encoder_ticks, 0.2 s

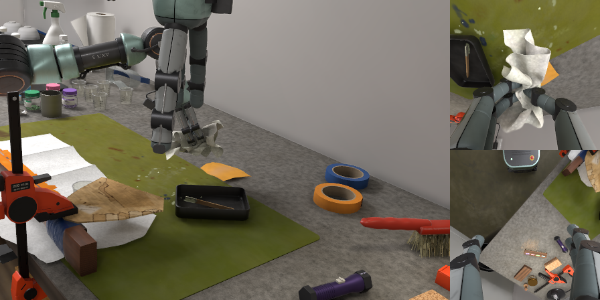R joints 105 -23 6 6 -109 -65, 631 16 359, 0 0 -100, 0 100 0, 126, tips 0 -75 146, 12 74 147, -12 74 147. L joints 33 52 61 -130 79 75, 585 646 106, 43 5 -90, -14 99 -1, 0, tips 0 5 143, 12 -9 145, -12 -8 145. Torso joints 762. Camera 707 -471 512, -4 93 -36, 99 8 9
3241,1784,2115,2117,802,1303,126,0,-75,146,12,74,147,-12,74,147,2428,2642,2747,565,2948,2903,0,0,5,143,12,-9,145,-12,-8,145,762

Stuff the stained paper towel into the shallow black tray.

3241,1784,2114,2118,803,1303,126,0,-75,146,12,74,147,-12,74,147,2486,2575,2766,485,3027,2945,0,0,-14,131,12,9,137,-12,9,137,762
